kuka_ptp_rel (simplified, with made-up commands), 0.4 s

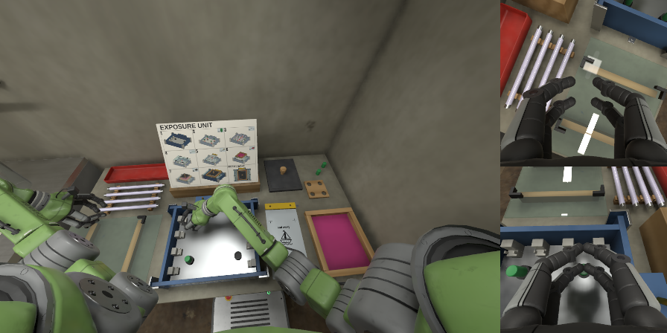R joints -40 -9 40 75 60 -91 66, 385 233 86, 0 70 -71, 100 1 1, 0, tips 18 -7 147, 18 6 148, -18 7 147, -18 -7 147. L joints 57 19 66 17 87 -154 37, 412 542 170, 15 -40 -91, -93 -36 0, 25, tips 18 21 146, 18 -20 146, -18 -20 146, -18 20 146. Torso joints 746. Base. Camera 108 -3 767, 63 -5 -78, -8 -100 0

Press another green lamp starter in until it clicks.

R: PTP_REL {A1 0.10, A2 0.26, A3 -1.18, A4 -0.82, A5 -0.36, A6 1.69, A7 -1.68}
R: GRIP(0.5)
R: SET_thumb({thumb_x 0.0, thumb_y -2.6, thumb_z 1.1})
R: SET_index({index_x 0.0, index_y 2.1, index_z 1.7})
R: SET_middle({middle_x 0.0, middle_y 2.0, middle_z 1.2})
R: SET_ring({ring_x 0.0, ring_y -2.4, ring_z 2.0})
L: PTP_REL {A1 -0.13, A2 0.53, A3 -0.69, A4 0.04, A5 -0.22, A6 0.21, A7 -0.08}
L: GRIP(25.1)
